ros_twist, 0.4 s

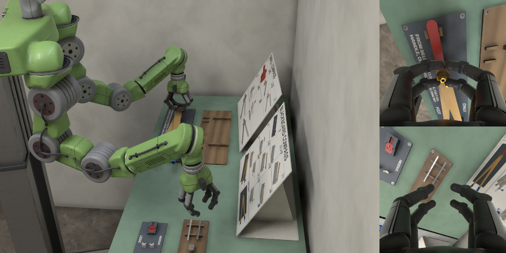R 466 -365 123, 12 7 -99, 94 31 14, 29, tips 18 -23 147, 18 22 147, -18 22 147, -18 -23 147. L 505 394 48, 0 -1 -100, 88 -47 1, 0, tips 18 10 130, 18 -6 130, -18 -11 130, -18 13 130. Base. Camera 292 -1435 1035, 12 85 -51, 99 -16 -4

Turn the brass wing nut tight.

right_twist: {linear: {x: 0.000, y: 0.000, z: 0.000}, angular: {x: 0.00, y: 0.00, z: 0.00}}
right_gripper: {position: 0.029}
right_thumb: {thumb_x: 0.000, thumb_y: 0.000, thumb_z: 0.000}
right_index: {index_x: 0.000, index_y: 0.000, index_z: 0.000}
right_middle: {middle_x: 0.000, middle_y: 0.000, middle_z: 0.000}
right_ring: {ring_x: 0.000, ring_y: 0.000, ring_z: 0.000}
left_twist: {linear: {x: 0.000, y: 0.000, z: 0.000}, angular: {x: 0.00, y: 0.00, z: 0.00}}
left_gripper: {position: 0.042}
left_thumb: {thumb_x: 0.000, thumb_y: 0.029, thumb_z: 0.001}
left_index: {index_x: 0.000, index_y: -0.036, index_z: 0.001}
left_middle: {middle_x: 0.000, middle_y: -0.028, middle_z: 0.001}
left_ring: {ring_x: 0.000, ring_y: 0.024, ring_z: 0.001}
cmd_vel: {linear: {x: 0.000, y: 0.000}, angular: {z: 0.000}}
